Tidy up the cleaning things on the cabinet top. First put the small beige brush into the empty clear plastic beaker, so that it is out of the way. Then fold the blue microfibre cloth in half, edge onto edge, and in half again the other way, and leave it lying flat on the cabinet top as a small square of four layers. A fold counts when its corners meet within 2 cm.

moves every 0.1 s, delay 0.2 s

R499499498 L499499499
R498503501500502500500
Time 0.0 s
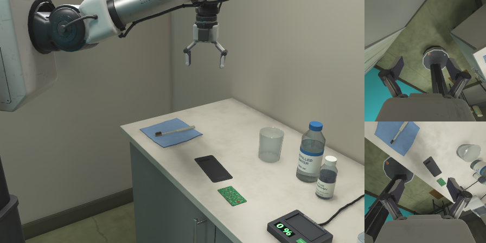C526 R518593541500600500597500476096e526517465 L353593650500600500597500477096e336502582

R497508505499504501489
R495518513498509501500 L498500499
R493529521497514502483
R491538528496517503500
R490542532496519504491
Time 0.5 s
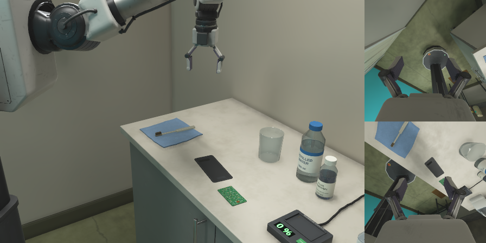C526 R517600546498600497594501466077e521506479 L353593650500600500597500477096e336502582

R490543533496520504500
R491544532497521504492
R491544531497521504500
R491544531497520504491
R490543532497520503500
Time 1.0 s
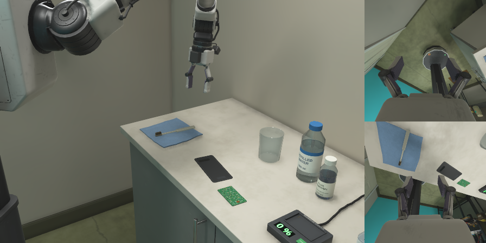C526 R513622562489599490578502437060e509506517 L353593651500600500597500477096e336502582

R490544533497520503490
R490543532497521503500
R491542531497520504500
R492534525498516503500 L499499498
R494524518499512503500
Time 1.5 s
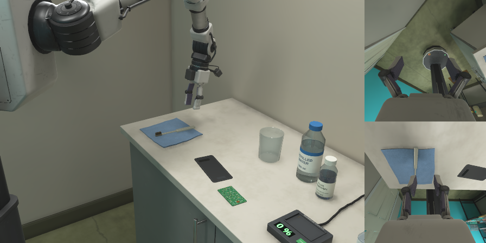C526 R509643578480597488553500415041e498527541 L353593651500600500597500477096e336502582

R496512510500507501500
hold
R498500500501501500500
hold
R499499499
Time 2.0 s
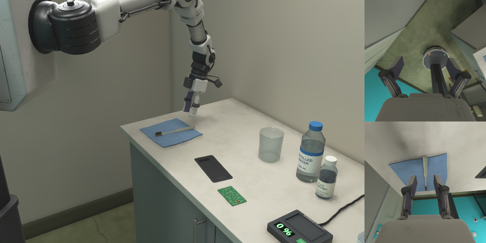C526 R508650583477597489543500410041e495535546 L353593650500600500597500477096e336501582

hold
hold
R499497498
hold
R499497498
hold
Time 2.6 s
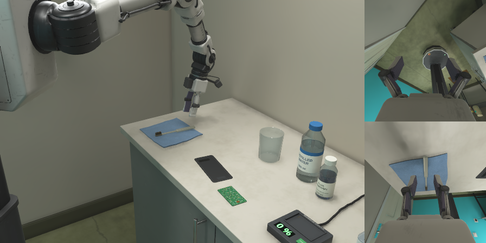C526 R508650583477597489543500410041e496535546 L353593650500600500597500477096e336502582

hold
hold
R498504499
R498510499500500500488
R497520498
R497526498
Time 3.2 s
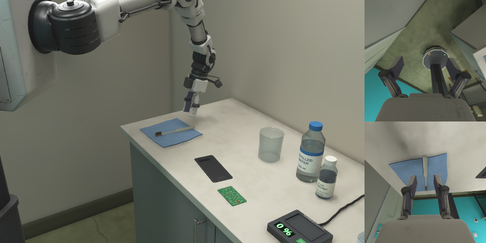C526 R508652583477597489543500410039e496537546 L353593650500600500597500477096e336502582

R498528497
R498524498500500500494
R498517498
R498510499
hold
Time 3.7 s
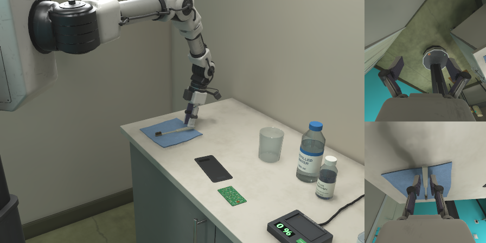C526 R507664582476596488543500410023e494548549 L353593650500600500597500477096e336502582

hold
hold
R499498499500501499490
R499499499500501499478
R499499499
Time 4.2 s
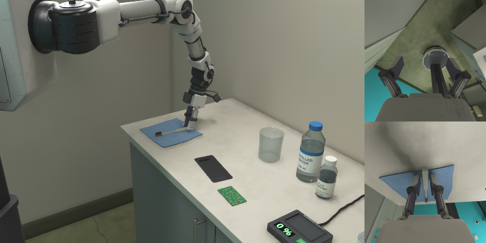C526 R507665582476597489543500410018e493549549 L353593650500600500597500477096e336502582

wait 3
R499498499
R499497499
R499490499
R499481499
R499470498
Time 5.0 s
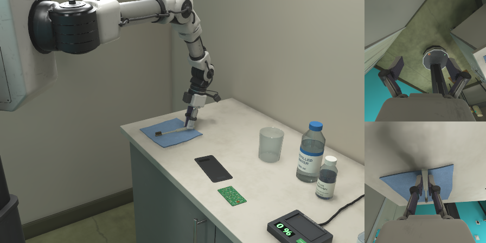C526 R507664582477597489542500409012e494547549 L353593650500600500597500477096e336502582

R499463498
R499463499
R499471499
R499482499
hold
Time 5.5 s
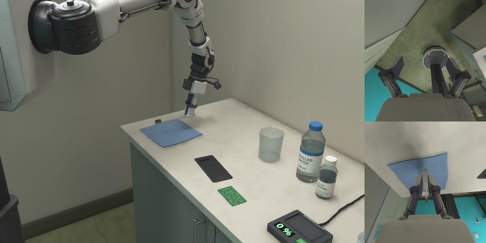C526 R507649582477597489542500409012e496534546 L353593650500600500597500477096e336502582

hold
hold
hold
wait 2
R498499499
hold
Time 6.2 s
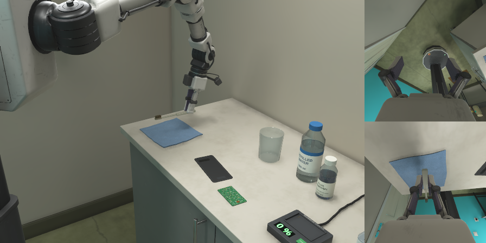C526 R507648582477597489542500409012e496532545 L353593650500600500597500477096e336502582

R498499499
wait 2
R503493496502501498500
R509486492503502495500
R518474486504505489500
R526466481505507485500
R532462477506508483500
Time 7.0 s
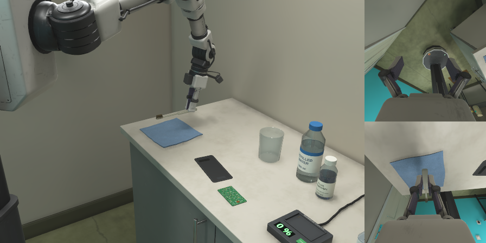C526 R510643580483598493539500408012e499526541 L353593651500600500597500477096e336502582

R535463474506507482500
R539465472505507483500
R541467471504507483500
R543470470503508484500
R543472469503508483500
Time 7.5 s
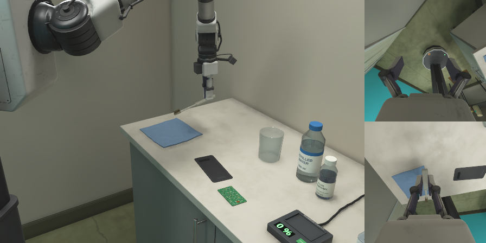C526 R528627568509599503528501404012e511510518 L353593650500600500597500477096e336502582

R545473468503507483500
R546475467502507483500
R546476466502507484500
R547478466502508483500
R547480466502508482500
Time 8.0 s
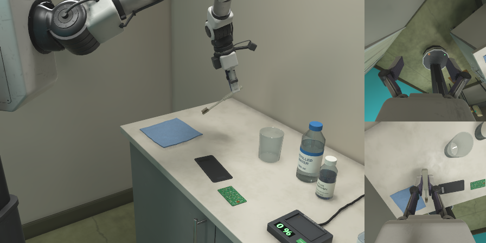C526 R550615553535594506517500401012e523513489 L353593650500600500597500477096e336502582

R547482466501508481500
R544485467500508482500
R541487468500508482500
R538491470499509480500e503571467
R531495474499509480500e500557482
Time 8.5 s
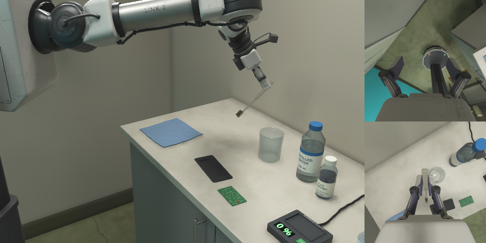C526 R571607539559581503505500400012e530538463 L353593650500600500597500477096e336502582

R519497481499507485500e499527494
Re499509498
hold
hold
R499498495
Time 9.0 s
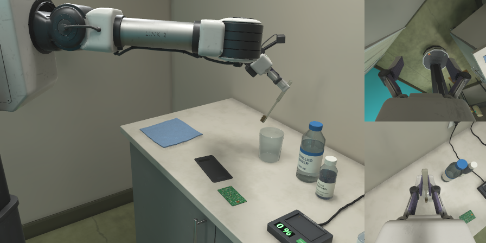C526 R580606533573568497497500400012e530552458 L353593651500600500597500477096e336502582

hold
hold
R500497494500502499500e501478505
R501497492500504498500
R502497490499507497500
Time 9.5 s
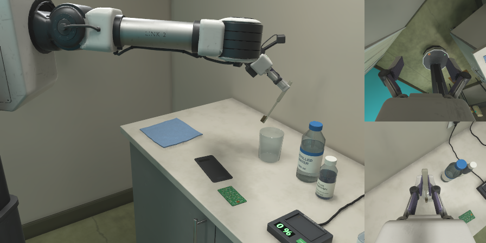C526 R580606533573568497496500400012e530550458 L353593650500600500597500477096e336502582

R502497489499510497500
R504497488499512496500
R504498488500513496500
R505498488499512495500
R504497488499512495500
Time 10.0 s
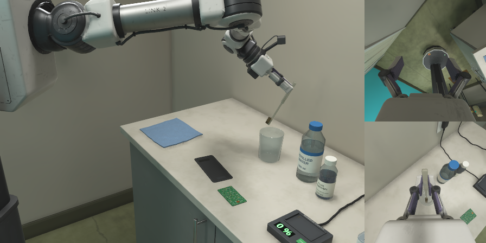C526 R583606529576563484480499402012e530531470 L353593650500600500597500477096e336502582

R503497490499509496500
R501497493500507498500
hold
hold
R499498498
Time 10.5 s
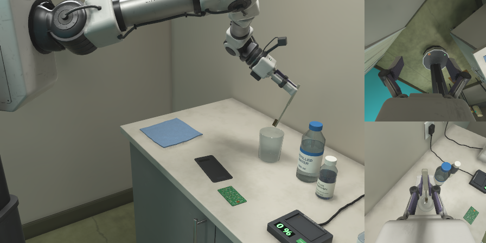C526 R585606525576559473466500406012e529526478 L353593650500600500597500477096e336502582

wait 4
R498497498
hold
hold
hold
R498505498
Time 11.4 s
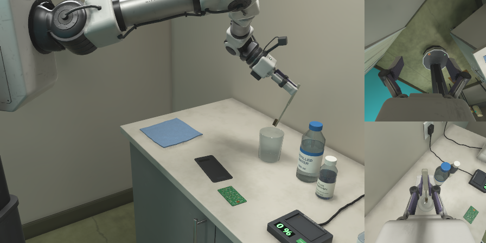C526 R585606525576559473466500406012e529526478 L353593650500600500597500477096e336502582

R497513499
R495525500
R494535501
R493543501
R493544502
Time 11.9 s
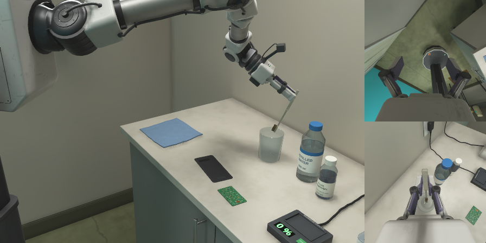C526 R584615525576558472466500406012e528526487 L353593650500600500597500477096e336502582

R493538502
R494531501
R495521499
R497513499500500500512
R498506499
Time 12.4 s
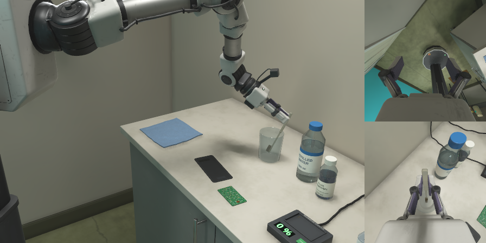C526 R582633527576559472466500406012e524532505 L353593651500600500597500477096e336502582

R498502499500500500523
hold
hold
hold
hold
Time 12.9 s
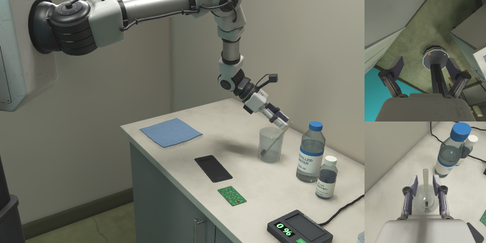C526 R581635527576559472466500406036e524533507 L353593650500600500597500477096e336502582

R499498499
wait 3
R495493500500500500503
R490488502
R481479506
R473474509500499501500
R465474516499496505500
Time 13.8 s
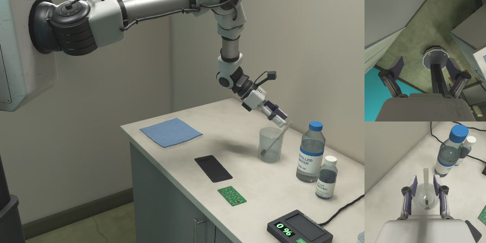C526 R578631528576559472466500406039e524530506 L353593650500600500597500477096e336502582

R459479521498493508500
R454485527497490511500
R452490531497489512500
R451492533497488514500
R450492533496488514500
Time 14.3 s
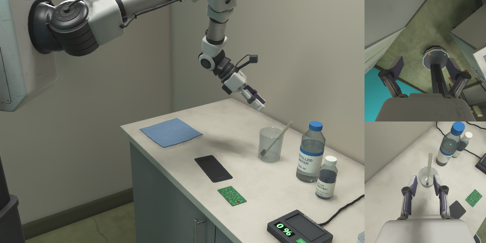C526 R559622539571568480479493403039e519518508 L353593650500600500597500477096e336502582

R449491533496488515500
R448492532497487515500
R449492532497488515500
R450492532497488515500
R450492533497488515500
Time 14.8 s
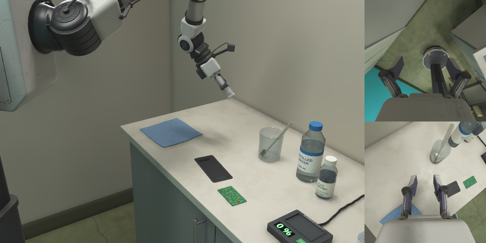C526 R535619555557582488501485401039e505506522 L353593650500600500597500477096e336502582

R449493533497487515500
R449492533497487515500
R449492533497487516500
R449492533497487516500
R449492533498487515500
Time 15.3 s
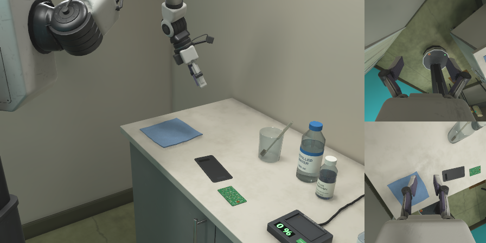C526 R512616571538592492525481405039e486497535 L353593650500600500597500477096e336502582

R449492533498488515500
R449492533497488515500
R450492532497488515500
R454493529498488515500
R464495522499491512500
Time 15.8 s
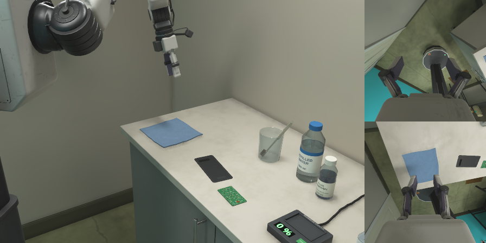C526 R488612587518598492547484413039e467495545 L353593650500600500597500477096e336502582

R475496515499494508500
R487498507500497505500
hold
hold
hold
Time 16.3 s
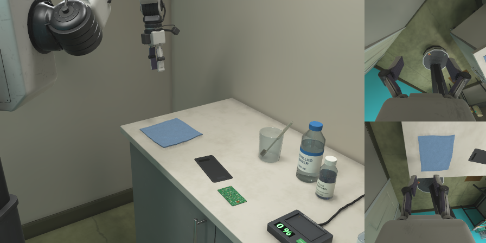C526 R477610595506599492557489419039e461496548 L353593651500600500597500477096e336502582

R499499499
hold
R500500500
hold
hold
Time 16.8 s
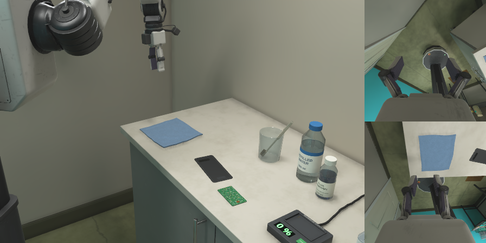C526 R477610595506599492557490418039e461496548 L353593650500600500597500477096e336502582

hold
hold
R499500499 L499501498
R499504499e499510503 L499505499e501511503
R499511499e499516503 L499511499e501517503
R500518499e500523503 L500517499e501524503
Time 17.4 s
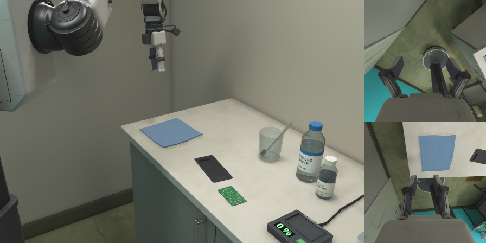C526 R477611595506600492557490418039e461497548 L353594650500600500597500477096e336502582

R500523499e500527504 L500523499e501528503
R500528499e500531505 L500528498e501531504
R499526498e500530504 L499526498e501530504
R499525498e500529504 L499524499e501529503
R499520499e500526502 L499521499e500528503
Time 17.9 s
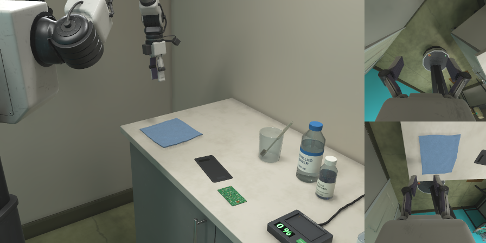C526 R477623595506599492557490418039e461509549 L353606650500600500597500477096e336513582

R500521499e500527503 L500521498e501528503
R500521499e500527503 L500522498e501528503
R500522498e500527503 L500521498e501528503
R500521499e500527502 L499522499e500528503
R500522499e500527502 L499521499e500528502
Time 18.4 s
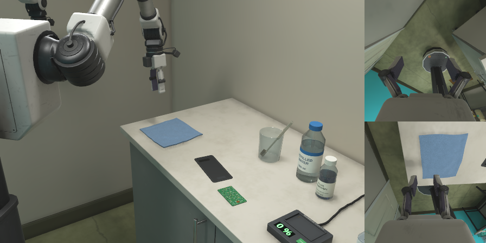C526 R477634595506599492557490418039e461519549 L353617650500600500597500477096e336524582

R499522499e500527503 L499522499e500528503
R499522499e500527503 L500521499e501527503
R500520499e500525503 L500520499e501526503
R500519499e500525502 L500519498e501526502
R500521498e500526502 L500521498e500527502
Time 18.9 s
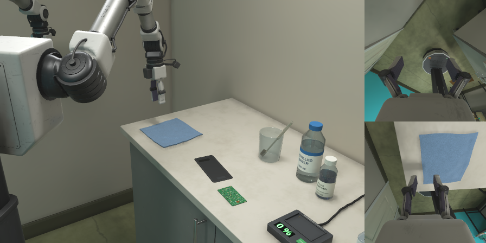C526 R477645595506599492557490418039e461530549 L353628651500600500597500477096e336535582

R499521499e499527502 L499522498e500528502
R499520499e499526502 L499521499e500528502
R500514499e499522500 L499515499e500524501
R500508498 L500508499
R500503498
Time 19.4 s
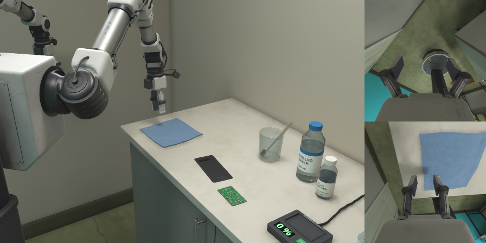C526 R477655595506599492557490418039e461541548 L353638651500600500597500477096e336546582

hold
hold
hold
hold
R500505499
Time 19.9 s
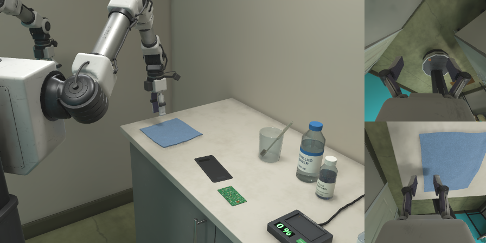C526 R477656595506600492557490418039e461542548 L353638650500600500597500477096e336547582

R500511499
R500520499
R500525500
R500523499
R500517499500500500494
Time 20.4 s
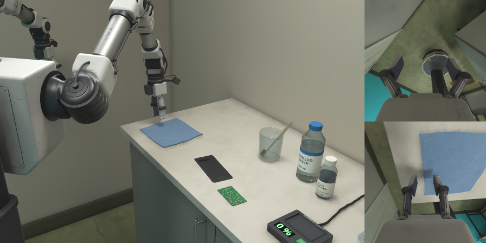C526 R477662595506599492557490418039e462546551 L353638650500600500597500477096e336547582

R501510498
R501505497500500500490
R502503495
R503503494500501500489
R504503493
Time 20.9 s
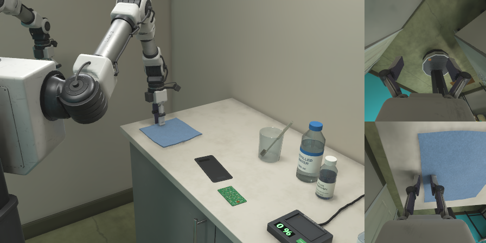C526 R478667595506600492557490418024e463550553 L352638650500600500597500477096e336547582

R504503493500500500493
R504503494500500500493 L500499499
R503503495
R503504495
hold
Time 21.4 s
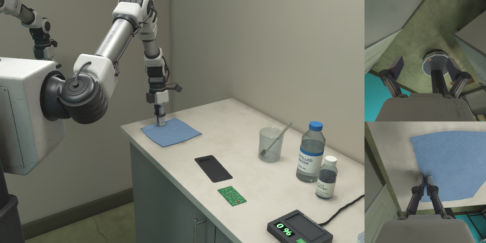C526 R479667593506600492556490418005e465549552 L352638650500600500597500477096e336547582

hold
hold
R501500496
R502495494500499500500
R504487492502499501500
R506478490503499502500
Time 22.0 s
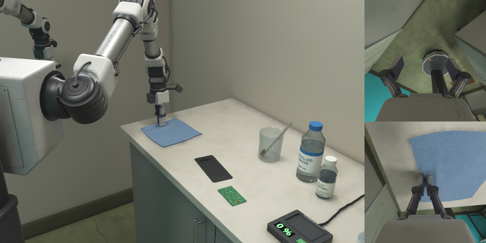C526 R480667592506600492556490418005e466548551 L352638651500600500597500477096e336547582

R509472484504499502500
R512472479503499502500
R517476473503499503500
R521482468504498503500
R523492465504498503500
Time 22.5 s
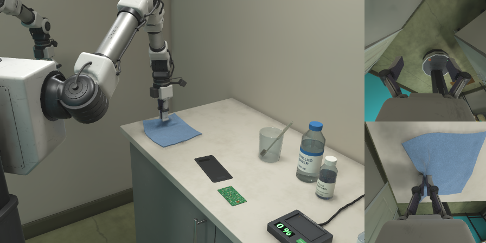C526 R484656585503600497558496419005e475537539 L352638650500600500597500477096e336547582

R523502464504498503500
R521511468504498503500
R517518472504498503500
R512521480
R507521486501499501500
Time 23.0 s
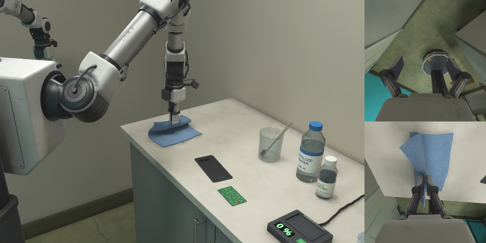C526 R494656569496600505561506421005e498538519 L353638650500600500597500477096e336547582

R504515492
R501509495
R500503497
hold
hold
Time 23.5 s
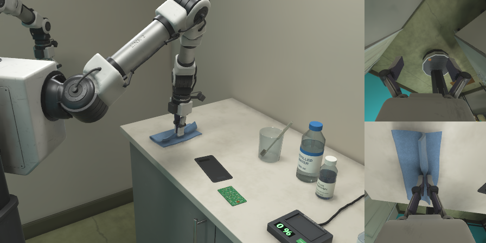C526 R498664565494600507562509422005e504544517 L353638651500600500597500477096e336547582

hold
hold
hold
R499499499500500500509
hold
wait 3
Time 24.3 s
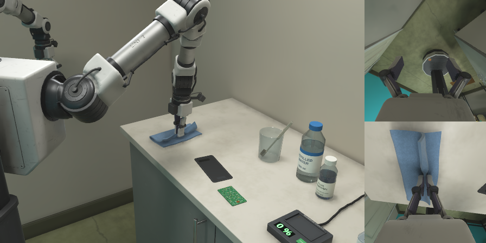C526 R498664565494600506562509422005e504544518 L353638650500600500597500477096e336547582

hold
hold
hold
R499499498501500500505
R500498497
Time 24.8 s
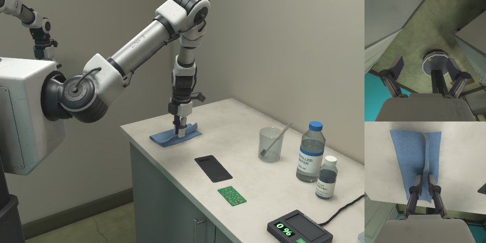C526 R498664565494600507562509422014e504544518 L353638650500600500597500477096e336547582

R501496495500500499511
R502493494
R502488494500499500505
R502481496500497500500
R503478499500492501504
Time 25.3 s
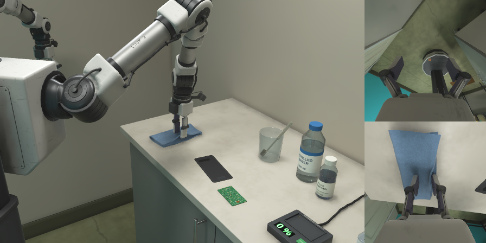C526 R499662563495600507562509422035e506543514 L353638650500600500597500477096e336547582

R505482504500485501500
R506489508500478501500
R508494512500472501500
R508497513500470502500
R509498513500468502500
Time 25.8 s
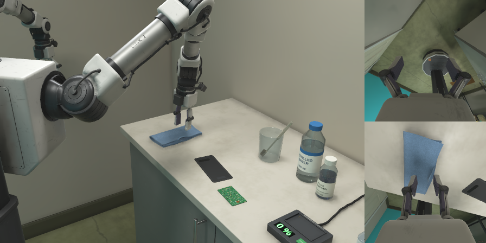C526 R502655566491599505581510442039e505540511 L353638650500600500597500477096e336547582

R509498512501468502500
R509498512501468501500
R508498513501469501504
R508498513500469502500
R508498513500468502500
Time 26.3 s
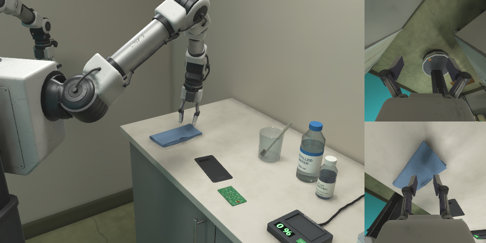C526 R507654573486599500599513491040e503543519 L353638650500600500597500477096e336547582

R509498512501468502500
R509498512501469501500
R509497512501470501500
R507498510501474501500
R504498507500481501500
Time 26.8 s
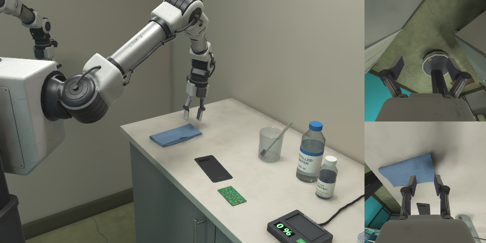C526 R511654579485599492590517541043e499547527 L353638650500600500597500477096e336547582

R502499504500488501500
hold
hold
hold
R499504498
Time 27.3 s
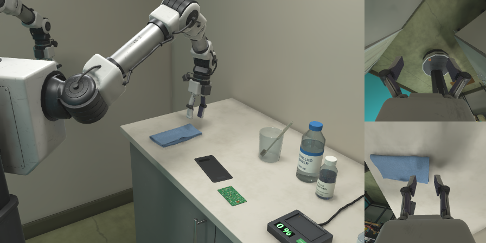C526 R513654582485598490580518558043e498549531 L353638650500600500597500477096e336547582

R500511498
R500520498
R500526498
R499525497
R498520498501500499495
